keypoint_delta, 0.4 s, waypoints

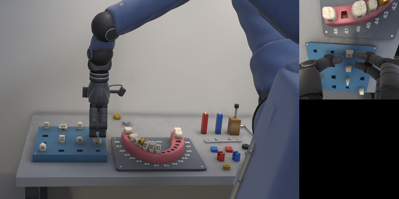R -132 558 1398, -1 100 2, 14 2 -99, 28, tips 0 -26 159, 15 24 160, -15 24 160. Base. Camera 1420, 2 30 95, 100 -7 0

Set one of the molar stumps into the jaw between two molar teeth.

R502534503499500501500499492t500500500i500499500m500500500 B500500500
